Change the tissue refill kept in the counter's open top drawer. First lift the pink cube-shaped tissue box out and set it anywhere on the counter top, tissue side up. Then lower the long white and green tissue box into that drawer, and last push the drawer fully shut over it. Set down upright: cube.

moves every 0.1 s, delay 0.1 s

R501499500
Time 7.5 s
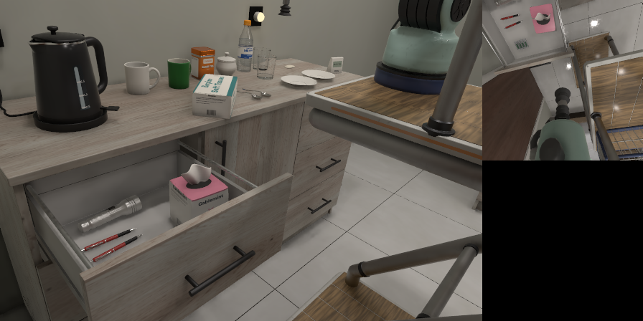C528 R521515423500600500572500570040e588405450

R497507501
R490520503
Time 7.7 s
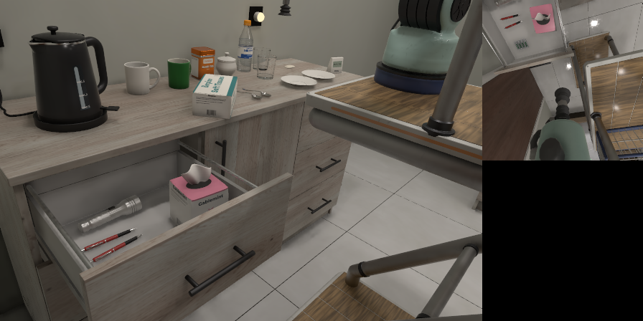C528 R520516424500600500572500570040e586405449

R483533504
R479541506
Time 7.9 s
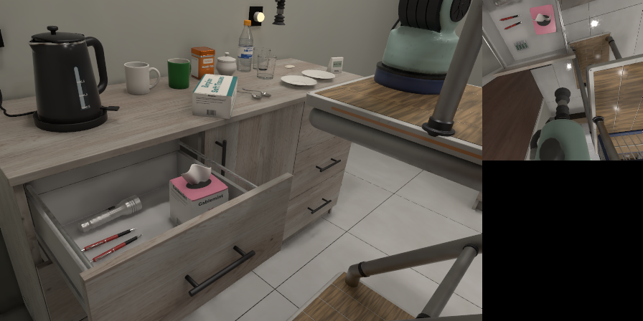C528 R517524425500600500572500570040e579408446

R477546507
R477547508
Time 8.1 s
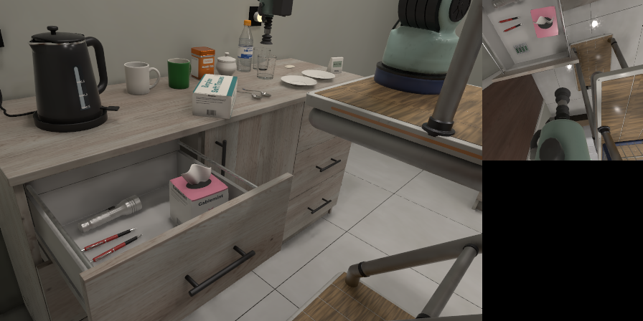C528 R511534426501600500572499570040e569412441

R477546507
R478547507
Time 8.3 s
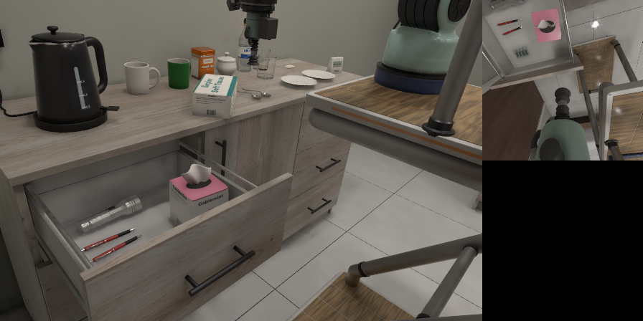C528 R506545428501600500572499570040e559418438

R479547507
R480547507
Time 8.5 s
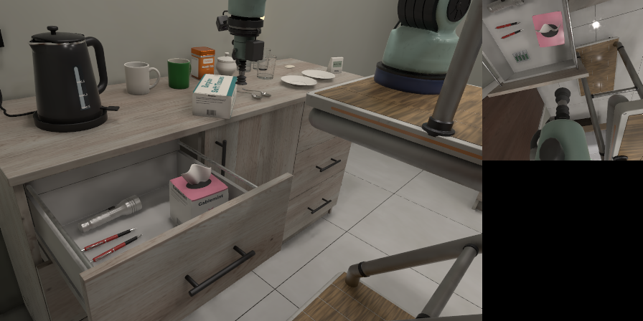C528 R501555430501600500572499570040e549425435

R481548506
R481549505
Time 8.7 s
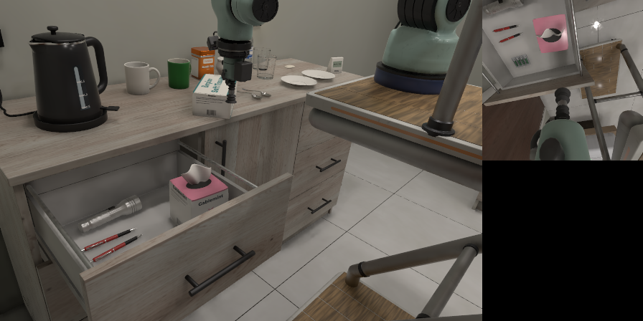C528 R496566431501600500572499570040e540434433

R483549505
R485549505
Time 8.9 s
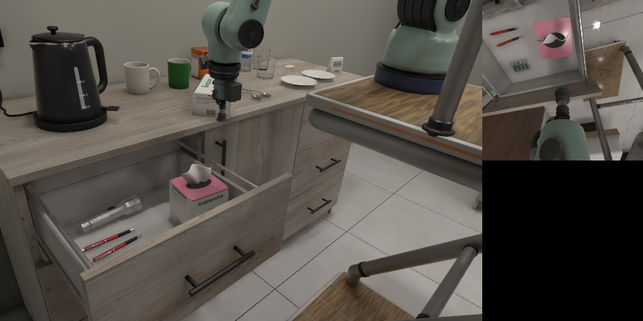C528 R492577432501600500572499570040e532443432

R488550504
R491551503
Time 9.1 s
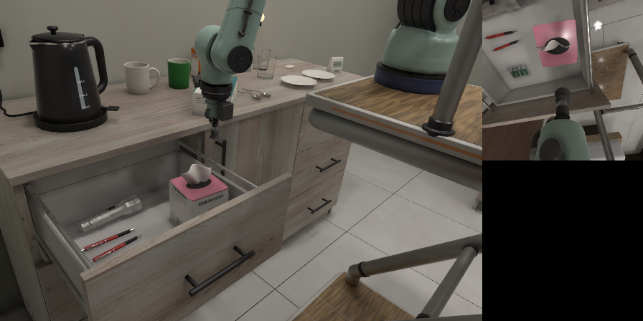C528 R489589433501600500572499570040e526453431

R494545502
R497535501
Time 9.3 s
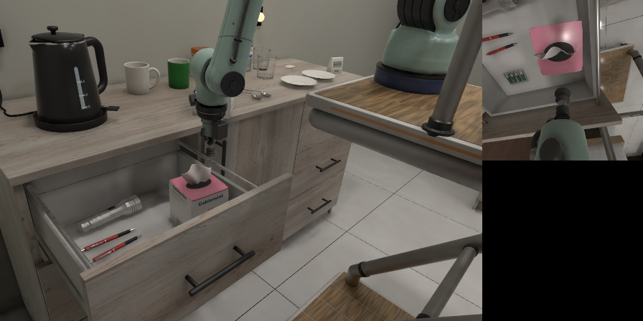C528 R488600434501600500572499570040e521462429

R500521500
R501508500
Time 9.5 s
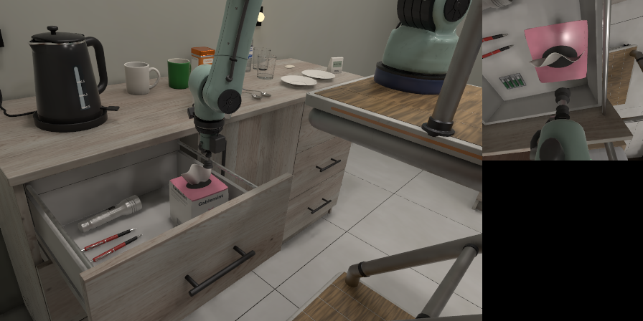C528 R487605434501600500572500570040e519467429

hold
hold
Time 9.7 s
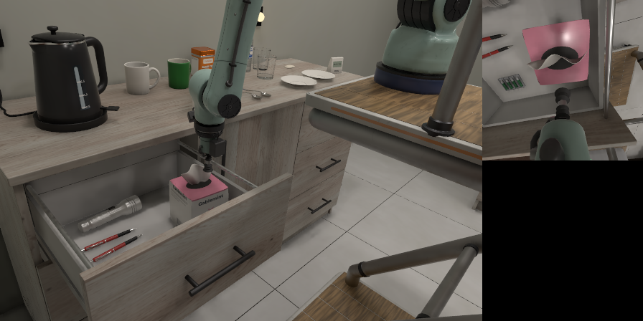C528 R487606434500600500572500570040e519468429

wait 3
R502497499
hold
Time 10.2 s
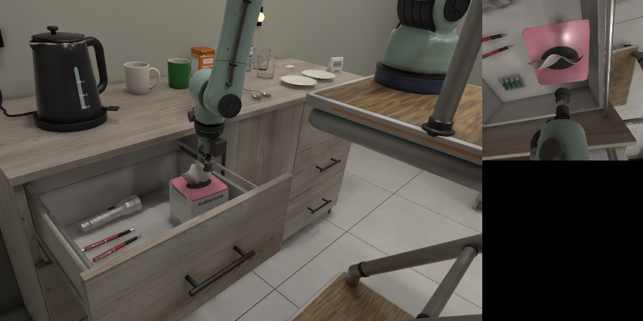C528 R487605434500600500572500570040e519467428

hold
R501501500
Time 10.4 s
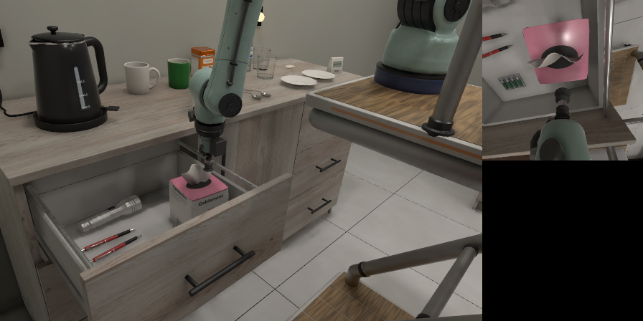C528 R488605433500600500572500570040e519467428

R500513500
R500525500500500500460
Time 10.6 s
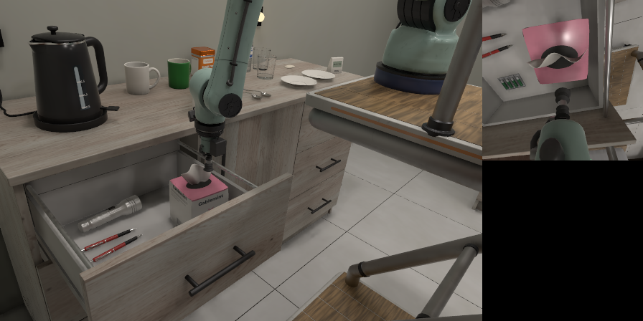C528 R488606433500600500572500570040e518469428

R501530501
R501528500
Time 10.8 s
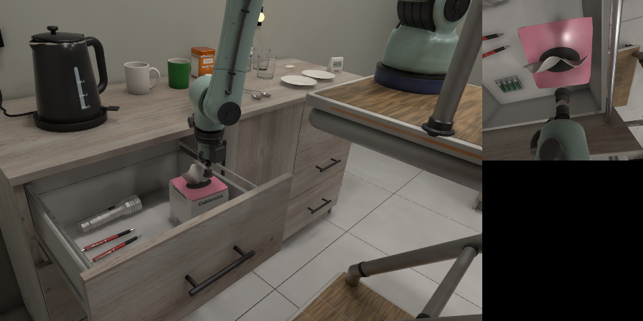C528 R487613433501600500572499570040e516476427

R501521500
R501515500
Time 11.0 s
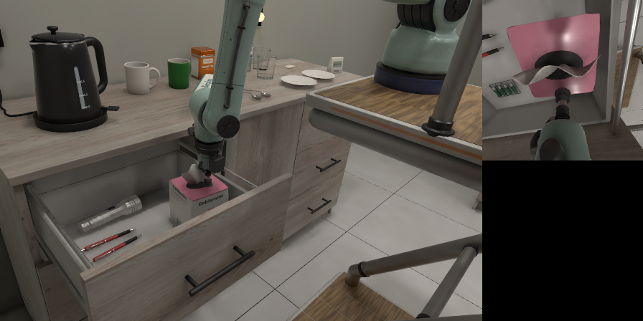C528 R487619433501600500572499570040e515481427

R500507500
hold
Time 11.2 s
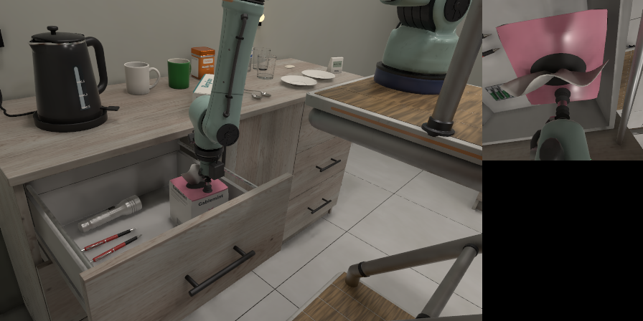C528 R487622434501600500572500570000e515482427

hold
hold
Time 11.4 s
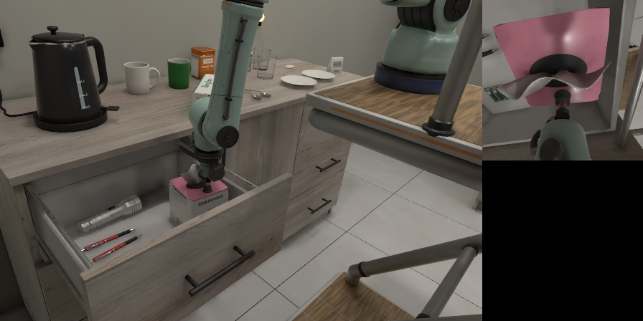C528 R487622434500600500572500570000e515483427

hold
hold
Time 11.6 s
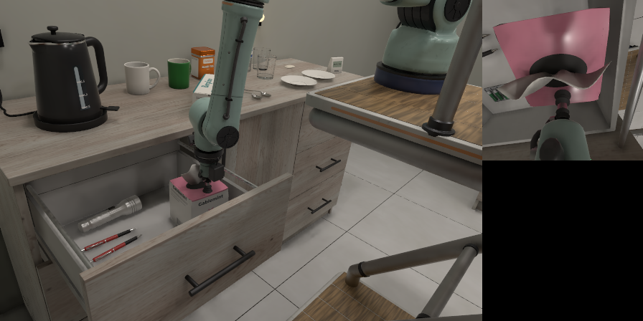C528 R487622434500600500572500570000e515483427

R501492500
R501483500
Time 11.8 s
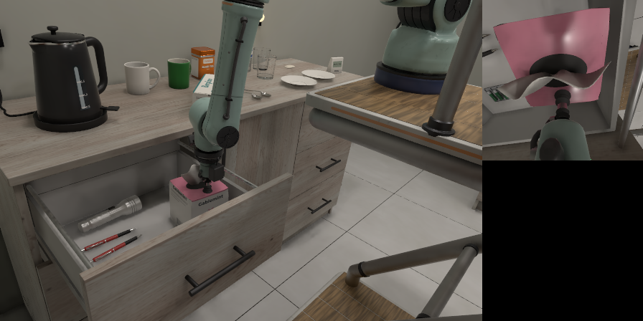C528 R487622434500600500572500570000e515481427

R501471500
R500460500
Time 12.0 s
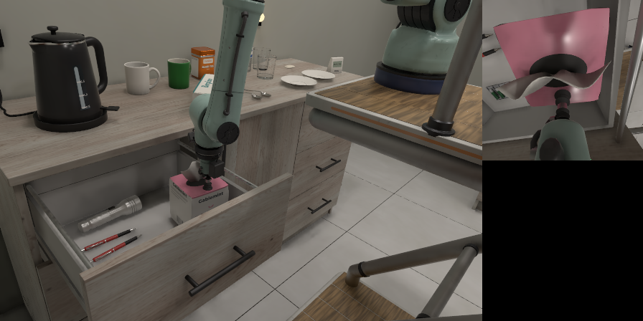C528 R488617434500600500572500570000e516476427

R501453500
R501450500
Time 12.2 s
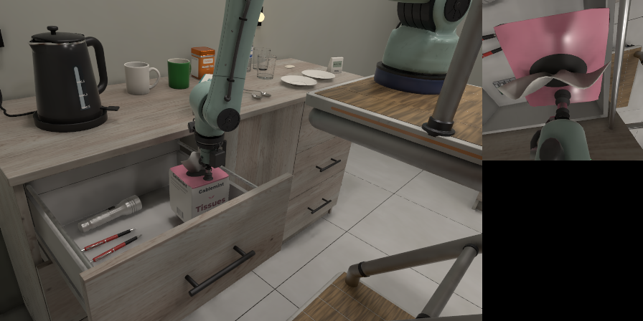C528 R487608434500600500572500570000e519467429

R501449500e518457510
R500449500e520458511
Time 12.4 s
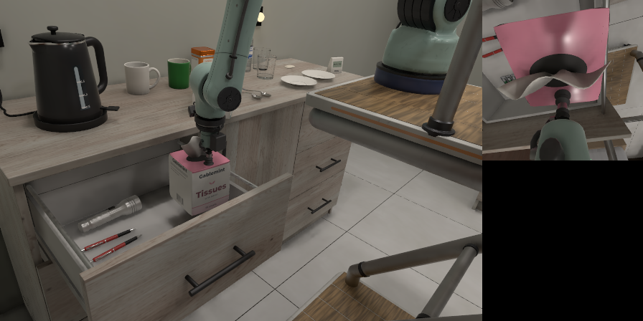C528 R488597434500600500572500570000e523457431

R500450500e521461510
R501450499e523462510
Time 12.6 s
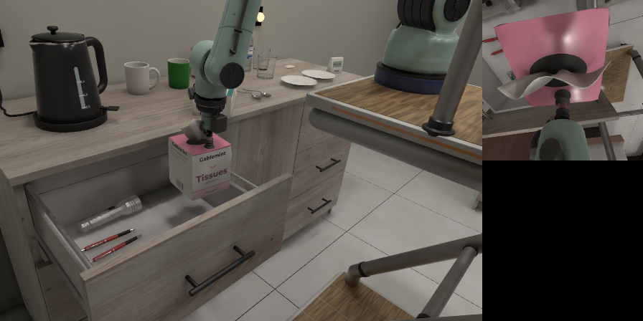C528 R487585434500600500572500570000e528448433

R500450500e524464511
R498450501e524467512
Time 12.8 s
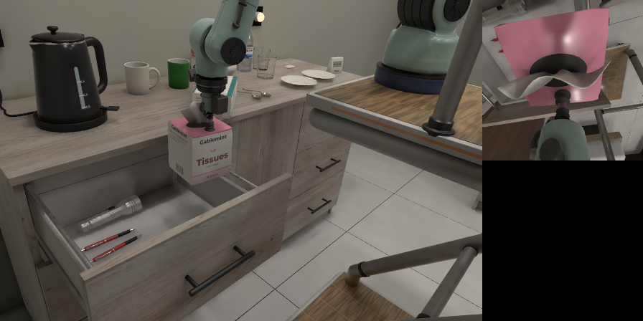C528 R488575434500600500572500570000e533440435

R494453507e521472516
R489459513
